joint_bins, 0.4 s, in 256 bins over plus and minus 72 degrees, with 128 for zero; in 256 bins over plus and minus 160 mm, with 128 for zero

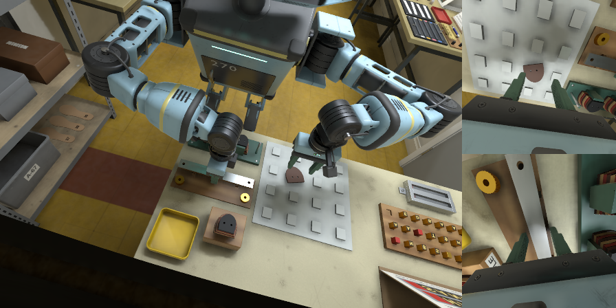R joints 124 8 -97 94 -89 83 -4, 463 32 20, 0 0 -100, -100 0 0, 46. L joints 129 62 -87 127 98 -96 66, 410 267 100, -1 2 -100, 0 -100 -2, 53. Torso joints 331. Base. Camera 794 61 650, -55 0 -84, -23 96 15

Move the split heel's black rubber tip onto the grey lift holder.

130 129 130 130 130 130 129 106 128 126 128 129 128 128 131 124 128 128 128 128
